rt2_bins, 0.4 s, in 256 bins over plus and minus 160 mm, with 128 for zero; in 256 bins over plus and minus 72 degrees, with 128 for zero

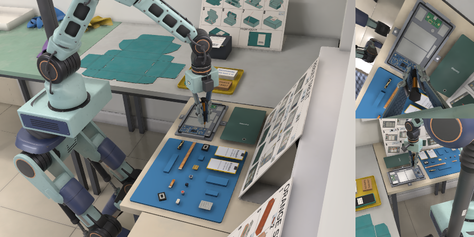R 487 123 843, 0 0 -100, 67 74 0, 11. Base. Camera 889 -959 1642, -35 75 -57, 93 37 -8

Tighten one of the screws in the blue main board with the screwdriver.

0 130 128 128 127 128 43 244 128 128 128
